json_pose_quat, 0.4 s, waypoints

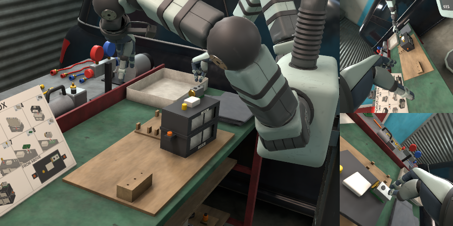R 415 -471 252, 3 2 -100, 94 -35 2, 0, tips 11 29 104, 15 43 106, 6 37 58, -8 35 51. L 443 199 493, 0 -1 -100, -17 98 -1, 81, tips 13 10 103, 18 -89 104, 3 -89 105, -11 -90 102. Camera 63 1171 859, 24 -88 -41, -96 -29 6
{"right": {"position": [0.415, -0.471, 0.252], "rotation": [0.002, 0.820, 0.572, 0.016], "gripper": 0.000, "thumb": [0.011, 0.029, 0.104], "index": [0.015, 0.043, 0.106], "middle": [0.006, 0.037, 0.058], "ring": [-0.008, 0.035, 0.051]}, "left": {"position": [0.443, 0.199, 0.493], "rotation": [0.001, 0.087, -0.996, 0.004], "gripper": 0.081, "thumb": [0.013, 0.010, 0.103], "index": [0.018, -0.089, 0.104], "middle": [0.003, -0.089, 0.105], "ring": [-0.011, -0.090, 0.102]}}

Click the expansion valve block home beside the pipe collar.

{"right": {"position": [0.389, -0.495, 0.290], "rotation": [0.003, 0.820, 0.572, 0.016], "gripper": 0.044, "thumb": [0.013, 0.001, 0.104], "index": [0.013, 0.078, 0.106], "middle": [0.006, 0.036, 0.061], "ring": [-0.008, 0.034, 0.055]}, "left": {"position": [0.443, 0.200, 0.492], "rotation": [0.002, 0.087, -0.996, 0.005]}}
